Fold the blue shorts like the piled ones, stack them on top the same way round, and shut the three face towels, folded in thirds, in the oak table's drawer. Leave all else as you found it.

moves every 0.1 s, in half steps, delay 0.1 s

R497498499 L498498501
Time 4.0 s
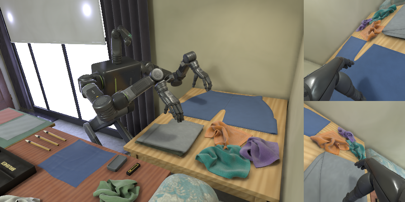C523 R519627492500600500568500426096t515488623i521606624m504606625r487607622l472604602e438600468 L572626588500600500432500573096t515512623i521394624m504394625r487393622l472396602e536631658

R486492497501498497500
R465486492502496495500
R438474485505492492500 L496496500
R417466479509488490500
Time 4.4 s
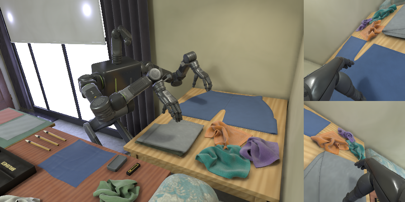C523 R514625491503600502570499428096t515488623i521606624m504606625r487607622l472604602e432600465 L572626588499600500432500573096t515512623i521394624m504394625r487393622l472396602e536631658

R405462477510486487500
R401462476510484487500
R403462478510484487500
R403460476510484487500
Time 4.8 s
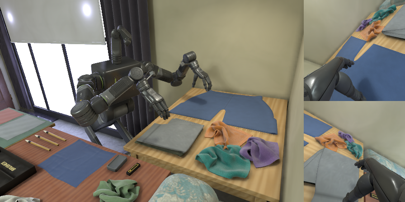C523 R496617487511599509576497436096t515488623i521606624m504606625r487607622l472604602e410601458 L572626588500600500432500573096t515512623i521394624m504394625r487393622l472396602e536631658

R403460476510486487500
R403460476510486487500
R403460476510486487500
R403462476510484487500
